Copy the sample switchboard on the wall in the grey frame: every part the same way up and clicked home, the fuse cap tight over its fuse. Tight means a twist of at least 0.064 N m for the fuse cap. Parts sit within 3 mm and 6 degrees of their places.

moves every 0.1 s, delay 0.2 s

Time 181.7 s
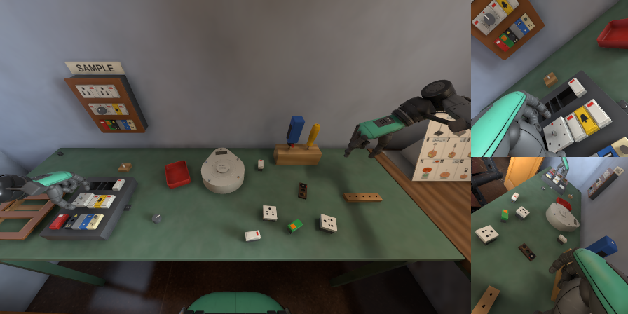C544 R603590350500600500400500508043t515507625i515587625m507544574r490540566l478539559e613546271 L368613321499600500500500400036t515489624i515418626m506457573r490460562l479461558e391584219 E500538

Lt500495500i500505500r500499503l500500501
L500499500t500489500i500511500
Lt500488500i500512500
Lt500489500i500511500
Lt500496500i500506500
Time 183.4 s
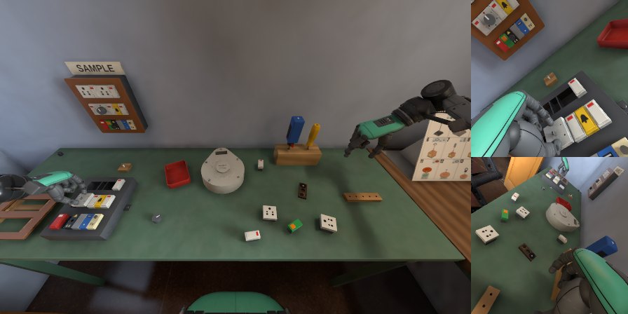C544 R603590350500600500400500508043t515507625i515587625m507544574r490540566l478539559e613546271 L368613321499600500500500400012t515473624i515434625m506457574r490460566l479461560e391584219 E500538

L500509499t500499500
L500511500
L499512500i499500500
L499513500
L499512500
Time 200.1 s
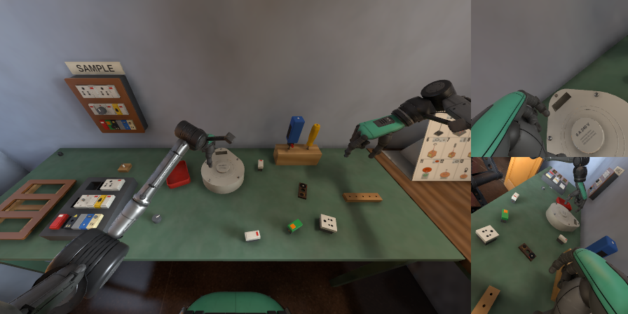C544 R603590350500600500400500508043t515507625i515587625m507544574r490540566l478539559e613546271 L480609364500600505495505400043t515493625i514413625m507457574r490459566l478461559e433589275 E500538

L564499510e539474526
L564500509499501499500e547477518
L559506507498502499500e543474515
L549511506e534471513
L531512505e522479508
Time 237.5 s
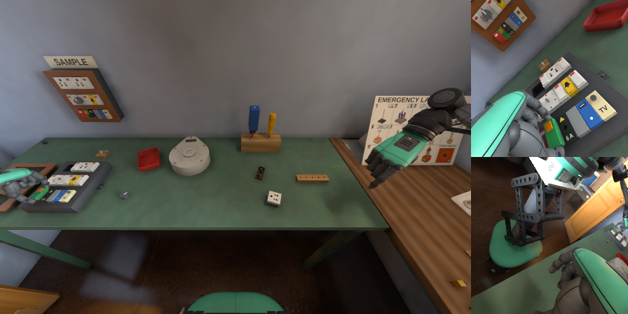C544 R603590324500600500414500449043t515507625i515587625m507544574r490540566l478539559e621545258 L325618325493600500500500400026t515483624i515429625m507455563r490457556l478458551e372539239 E500538

hold
L500503499
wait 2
L500502500500498500500
L500501500500496500500
hold
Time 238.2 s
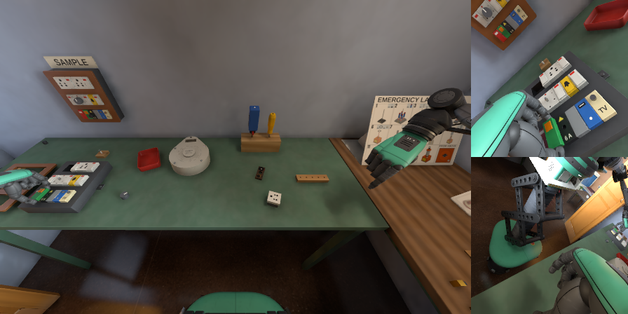C544 R603590324500600500414500449043t515507625i515587625m507544574r490540566l478539559e621545258 L325619325494600500500500400026t515483624i515429625m507455563r490457556l478458551e372539240 E500538

L501501499t503478495
L501501499500502500500
L500501500500504500500
L500501500500505500500
L500501500500505500500
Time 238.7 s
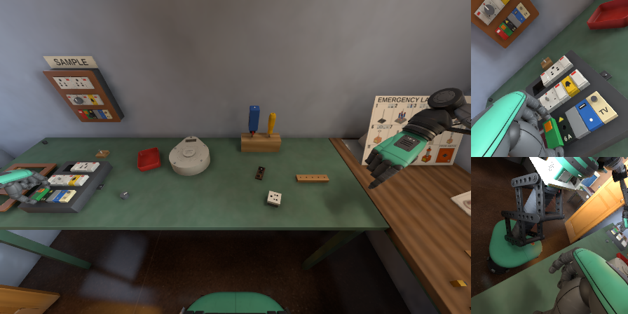C544 R603590324500600500414500449043t515507625i515587625m507544574r490540566l478539559e621545258 L325619325493600500502500400026t515483624i515429625m507455563r490457556l478458551e372539239 E500538

hold
L499501500
L499501499500498500500
L500501499500497500500
L500501500500497500500
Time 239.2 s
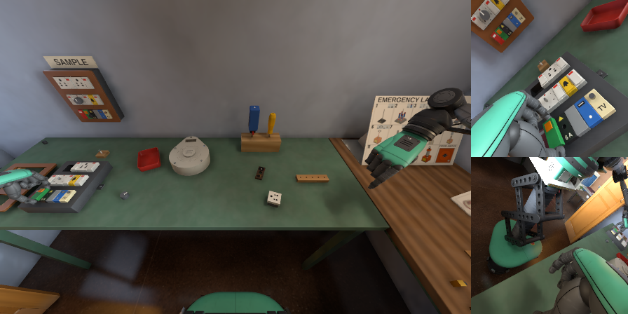C544 R603590324500600500414500449043t515507625i515587625m507544574r490540566l478539559e621545258 L325619325493600500497500400026t516483624i515429625m507455563r490457556l478458551e372540240 E500538

L501501500
hold
hold
L500502500t502484497i502517496
L500503500t500494499i500506499
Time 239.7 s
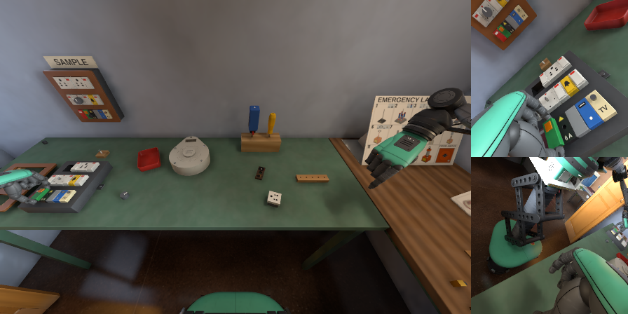C544 R603590324500600500414500449043t515507625i515587625m507544574r490540566l478539559e621545258 L325619325493600500500500400026t515483624i515429625m507455563r490457556l478458551e372539240 E500538

Lt500501500i500499500
Lt500501500i500499500
Lt500502500i500498500
L500500500t500502500i500498500
L500494500t500505500i500494500m500501502r500501501l500501501
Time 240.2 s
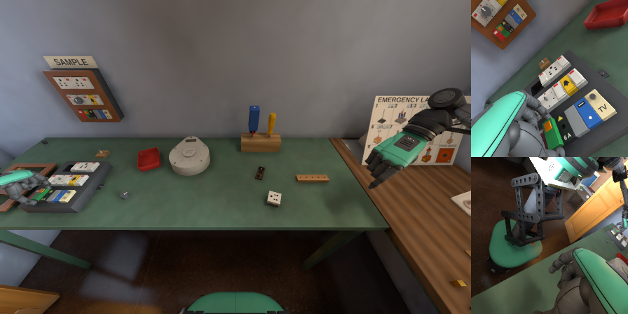C544 R603590324500600500414500449043t515507625i515587625m507544574r490540566l478539559e621545258 L325620325493600500500500400029t515485624i515426625m507455563r490457556l478458551e372540240 E500538

L500488501501500500500i500493500m500501506r500501504l500500503
L500483506503500500500t500502500m500502507l500501503
L500483511506501500500m500501507r500501507l501502506
L500488516508501500500m500500505
L500496517509500500500m500499504r500501505l500500503
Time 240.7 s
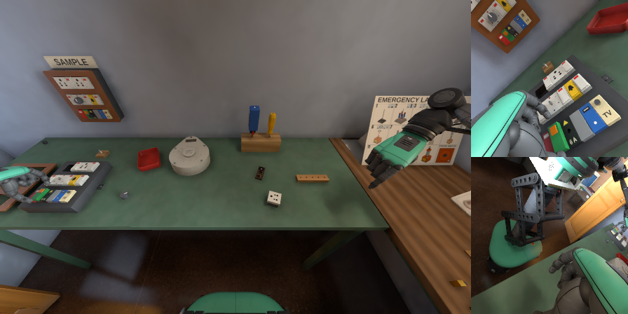C544 R603590324500600500414500449043t515507625i515587625m507544574r490540566l478539559e621545258 L325614327493600504500504400036t515489624i515419625m507457570r490459561l478460555e372538239 E500538

L500501512507500500500r500500502l500500502
L500505505
L500507501
L501509500
L500511500t500499500
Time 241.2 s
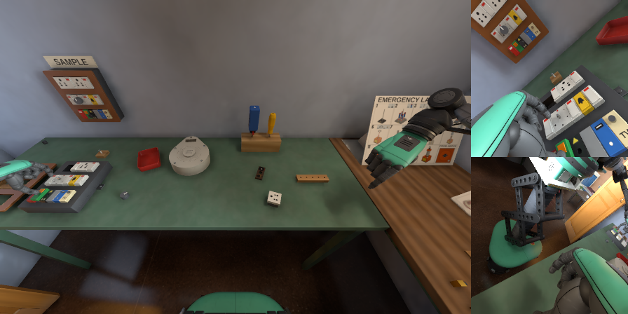C544 R603590324500600500414500449043t515507625i515587625m507544574r490540566l478539559e621545258 L325614333493599513499513401036t515489624i515419625m507456574r490460566l478461559e372540241 E500538

L500512500
L501513500
L500512500
L500509500
Lt501500501
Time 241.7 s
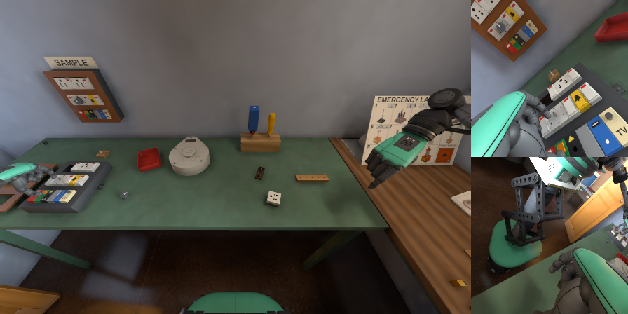C544 R603590324500600500414500449043t515507625i515587625m507544574r490540566l478539559e621545258 L324616333493599513500513401036t514488624i515419625m507456574r490460566l478461559e372541243 E500538

hold
hold
L500505500t502505501i500495500
L501500500t502506501
L504486500502502500500t502508501
L511471499501503499500
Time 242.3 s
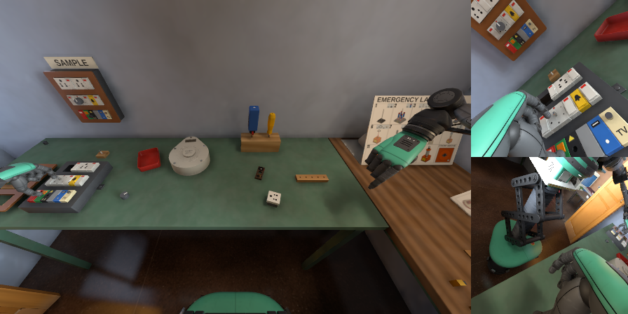C544 R603590324500600500414500449043t515507625i515587625m507544574r490540566l478539559e621545258 L324616333493599512500512401037t514488624i515416625m507456574r490460566l478461559e372541243 E500538

L528461498500507499500t500502499
L544463498500511500500t499499499
L556476497499515500500t499498499
L563489497498517499500
L567497498498518499500
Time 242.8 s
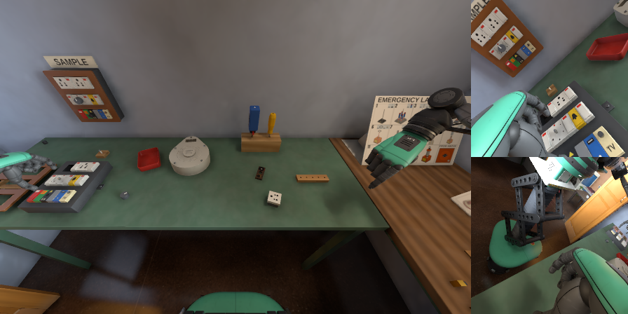C544 R603589324500600500414500449043t515507625i515587625m507544574r490540566l478539559e621545258 L338602333495599514487513402044t516494624i515414625m507456574r490460566l478461559e371535230 E500538

L568499498499518499500
L568500497498518499500e500501497
L568500497498517499500e500502502
L568500497498518499500e500502506
L567499498498518499500e501501509
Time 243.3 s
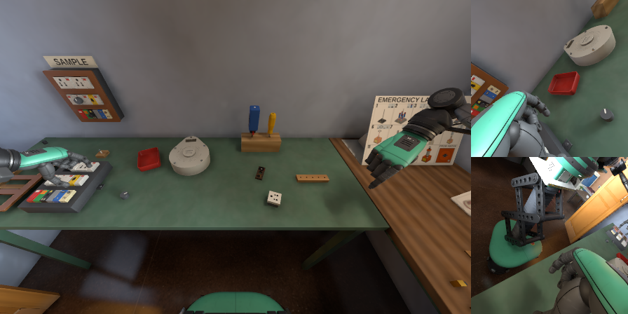C544 R603589323500600500414500449043t515507625i515587625m507544574r490540566l478539559e621545258 L377599332499599511455510411043t515493624i515414625m507456574r490460566l478461559e371534226 E500538

L567500498498518500500
L568501497498517500500
L568501497499517500500
L567500498499517499500
L567499498499518500500e504502532
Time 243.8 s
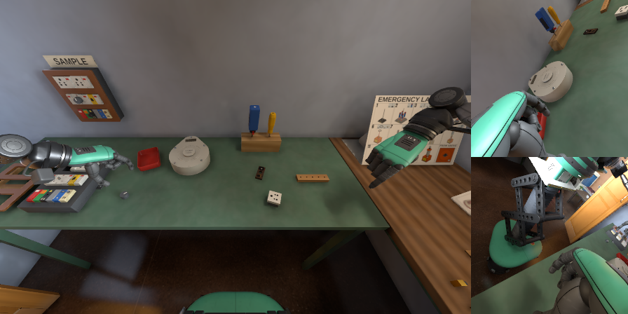C544 R603589324500600500414500449043t515507625i515587625m507544574r490540566l478539559e621545258 L409600331502600508432507427043t515493624i515414625m507456574r490460566l478461559e371536234 E500538

L567499497498518500500
L567498498499517500500
L567501497499517500500
L567499497499517501500e518503544
L567499497499517501500e524502547
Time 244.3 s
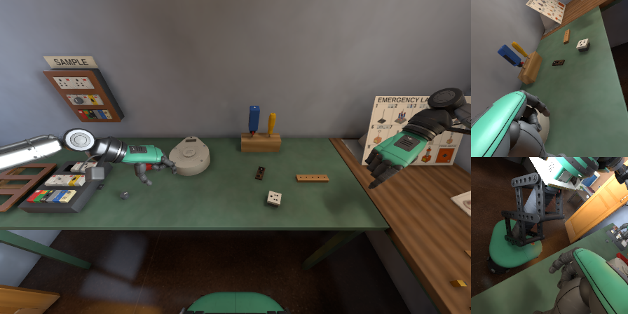C544 R603590324500600500414500449043t515507625i515587625m507544574r490540566l478539559e621545258 L444600331504600505412506452043t515493624i515414625m507456574r490460566l478461559e376538254 E500538

L567499498499517501500e529502548
L567500497499517500500e534502547
L567500497499517500500
L567498498500517500500
L567500497500517501500
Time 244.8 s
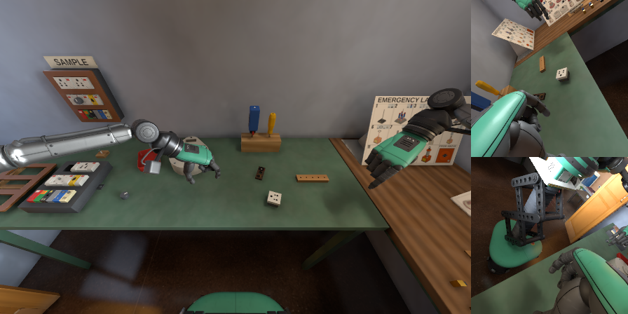C544 R603590324501600500414500449043t515507625i515587625m507544574r490540566l478539559e621545258 L480600330503600501402503482043t515493624i515414625m507456574r490460566l478461559e392539279 E500538

L567503497500517501500e557505536
L567511497500518501500e563509531
L566521497500517500500e566515524
L560529497500515500500
L551531498501513500500
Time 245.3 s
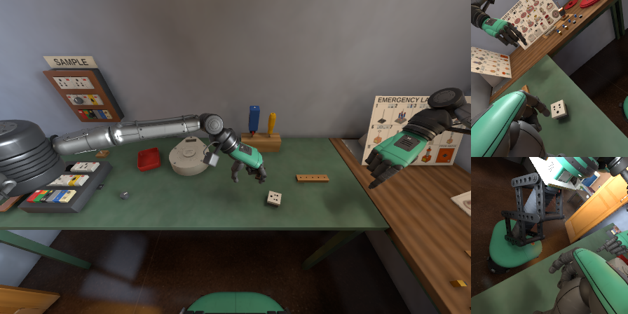C544 R603590324501600500414501449043t515507625i515587625m507544574r490540566l478539559e621545258 L515603329501600499401501514043t515493624i515414625m507456574r490460566l478461559e423544297 E500538

L534522499501508500500
L517513499501504500500
L505505500
hold
hold
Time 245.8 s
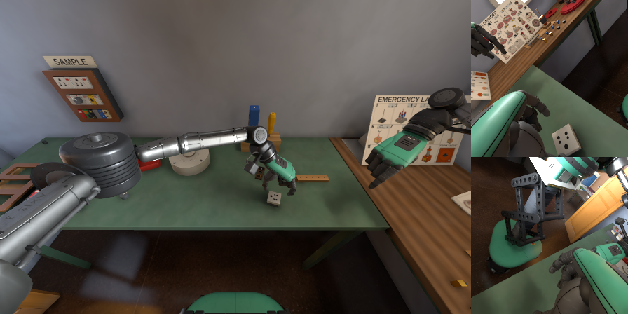C544 R603589324500600500414500449043t515507625i515587625m507544574r490540566l478539559e621545258 L534615329500600499405500530043t515493624i515414625m507456574r490460566l478461559e442551299 E500538

hold
hold
L500500500
hold
L499500501
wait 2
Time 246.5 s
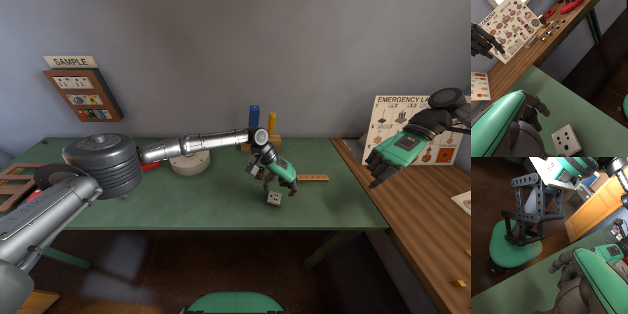C544 R603589324500600500414500449043t515507625i515587625m507544574r490540566l478539559e621545258 L534615329500600500405500530043t515493624i515414625m507456574r490460566l478461559e442551299 E500538

hold
L498510501500501500500t500495500i500505500
L496519502500502499500
L496524502t500495500i500505500e503510497
L497522502t500496500i500505500
L499516501501500500500t500496500i500505500
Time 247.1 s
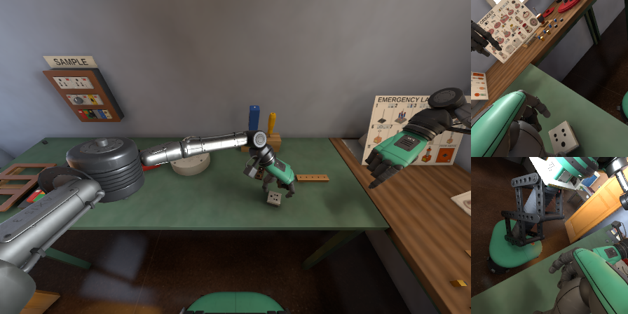C544 R603589324500600500414500449043t515507625i515587625m507544574r490540566l478539559e621545258 L533620329501600499405501532037t515489624i515418625m507456574r490460566l478461559e443555298 E500538

L500509500t500496500i500505500
L500503500t500496500i500505500
Lt500496500i500505500
Lt500496500i500505500
hold
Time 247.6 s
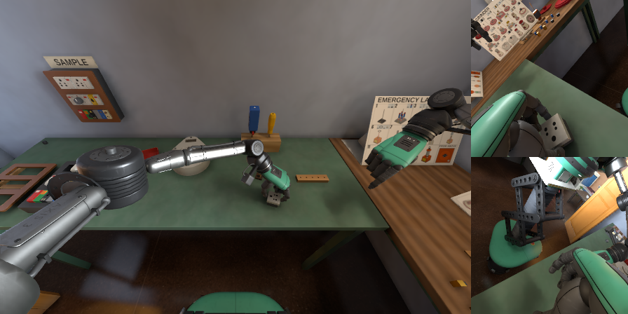C544 R603590324500600500414500449043t515507625i515587625m507544574r490540566l478539559e621545258 L533626330501600500405501532028t515483624i515425625m507456574r490460566l478461559e444557297 E500538

Lt501489499i502511498m500500498r500500498l501500498
L500499500t501481496i502519495m500500497r500500497
L500496500t502479495i503521494m500500497l501499497
L500490500t502477495i503522494m500500497r500500497
L500476500m500500497r500500497l501500498
L499463500m500500497l500500498
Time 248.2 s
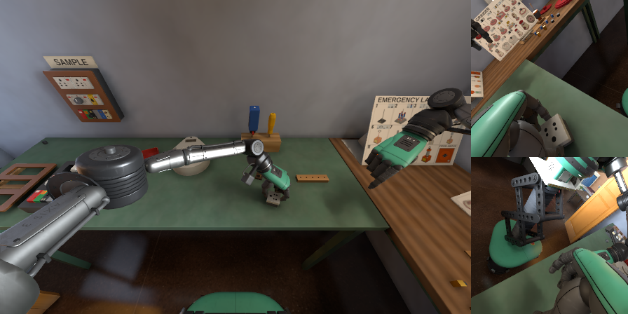C544 R603590324500600500414500449043t515507625i515587625m507544574r490540566l478539559e621545258 L533625330501600500405501532025t515482624i516428625m507456570r490460562l479460556e443556297 E500538

L499457500m500500497r500500497l500500498
L499459499e495478505
L500470499m500500497r500499497l500499498
L500483500
L500494500m500500497r500499498l500499498
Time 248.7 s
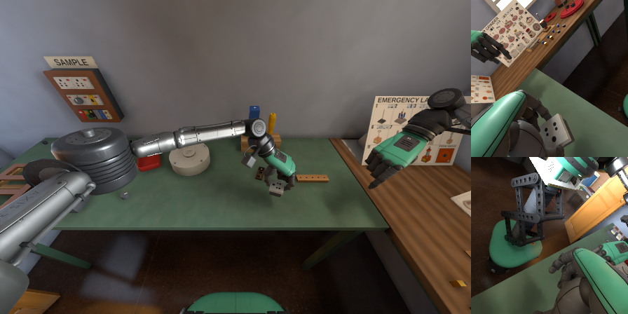C544 R603590324500600500414500449043t515507625i515587625m507544574r490540566l478539559e621545258 L533606330501600501405501532025t515482624i516428625m507456566r490459559l479460553e439547299 E500538

L500498500
hold
Lm500499499r499499499l500499499
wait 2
B501502500
B503507500
B506516500
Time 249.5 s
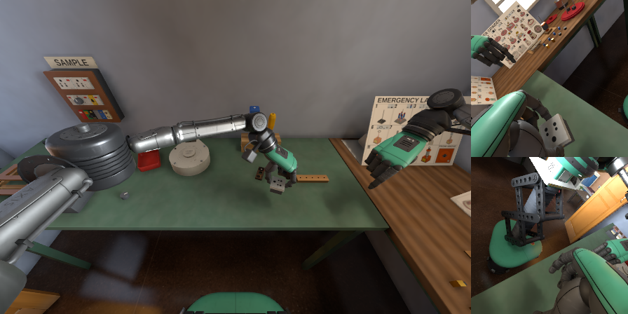C544 R603590324500600500414500449043t515507625i515587625m507544574r490540566l478539559e621545258 L533604330501600500405501532025t515482624i516428625m507455563r490458556l478458551e439546300 E500538

B509524500
B512532500
B514539500
B517547500
B519552500
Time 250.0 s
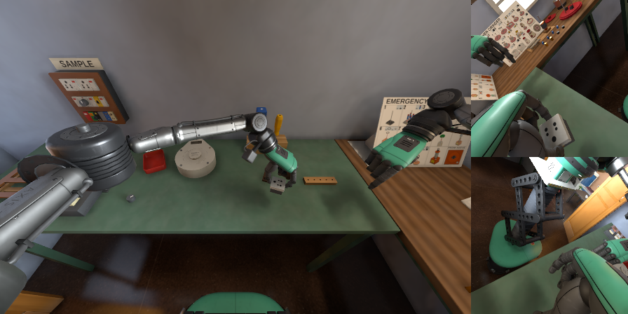C544 R603590324500600500414500449043t515507625i515587625m507544574r490540566l478539559e618545259 L532604330501600500405500532025t515482624i516428625m507455563r490458556l478458551e437546300 E500538

B521557500
Lt503477495i501521495r500499500 B523562500
B524566500
B525567500
B525568500
